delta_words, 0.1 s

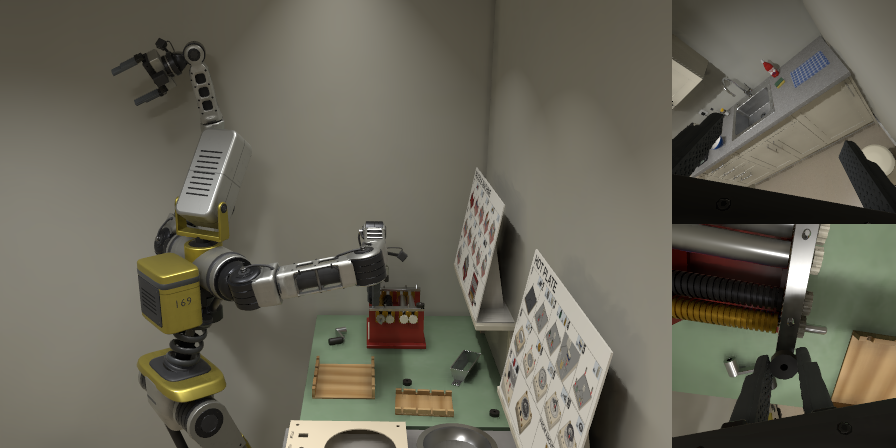R 100 796 1869, -1 100 0, 34 0 -94, 24. L -582 182 1952, -90 42 -10, 28 75 60, 110. Base. Camera 1806, 0 29 96, 100 1 0

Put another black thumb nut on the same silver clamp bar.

R down 3 near 1 tipaway 0 close 24 L right 0
